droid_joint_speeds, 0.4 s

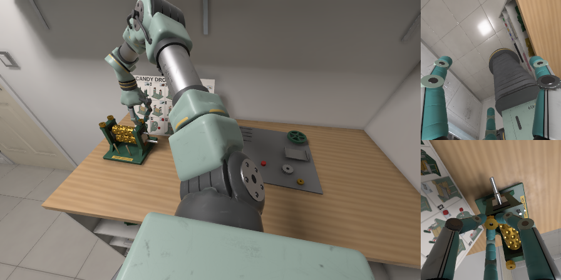R joints -41 132 -11 70 -49 68 97, 444 -612 163, 0 1 -100, 78 63 0, 19, tips 0 -17 146, 16 9 146, -15 8 146. L joints 129 10 -94 75 -99 129 -68, 453 10 433, 0 0 -100, 0 -100 0, 142, tips 0 82 147, 71 -41 147, -71 -41 147. Torso joints 400. Base. Head -80 42. Camera 41 -86 581, 13 -73 -67, -98 -18 0

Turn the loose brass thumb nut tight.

[-0.08, 0.20, -0.31, -0.01, 0.56, -0.11, 1.92, 0.97, 0.000, 0.000, 0.000, 0.000, 0.000, 0.000, 0.000, 0.000, 0.000, 0.00, 0.00, 0.00, -0.01, 0.00, 0.00, -0.01, 0.00, 0.000, 0.000, 0.000, 0.000, 0.000, 0.000, 0.000, 0.000, 0.000, -0.001, 0.000, 0.000, 0.000, 0.00, 0.00]
